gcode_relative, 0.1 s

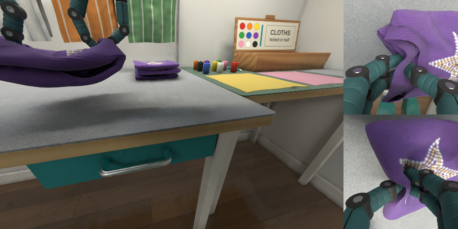R 493 34 894, -4 20 -98, -16 96 21, 0, tips 0 -2 145, 12 12 145, -12 13 146. L 469 178 895, 5 -21 -98, 17 -96 21, 0, tips 0 10 145, 12 -4 146, -12 -4 147. Base. Head -15 28. Camera 178 -24 890, 85 -23 -47, -26 -97 0

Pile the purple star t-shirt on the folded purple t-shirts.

M100 (base) 0.0 -13.1 0.0
